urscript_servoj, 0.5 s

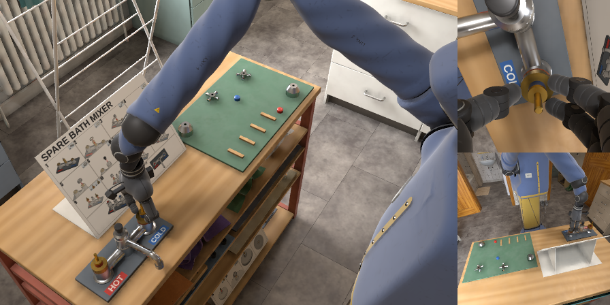R joints 127 -8 -142 95 -30 32 -143, 759 137 101, 0 -1 -100, 91 -41 0, 28, tips 0 -26 177, 15 25 178, -15 25 178. Torso joints 689. Base. Camera 175 694 1192, 33 -58 -74, -88 -48 -1
servoj([2.2092, -0.1459, -2.4849, 1.6511, -0.5294, 0.5612, -2.4968])
rq_move(208)
set_thumb([0.000, -0.026, 0.177])
set_index([0.015, 0.025, 0.178])
set_middle([-0.015, 0.025, 0.178])
set_torso([0.689])
set_base([0.000, 0.000, 0.0000])

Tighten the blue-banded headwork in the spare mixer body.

servoj([2.2078, -0.1445, -2.4848, 1.6509, -0.5279, 0.5602, -2.5267])
rq_move(225)
set_thumb([0.000, -0.020, 0.177])
set_index([0.015, 0.020, 0.178])
set_middle([-0.015, 0.020, 0.178])
set_base([0.000, 0.000, -0.0003])
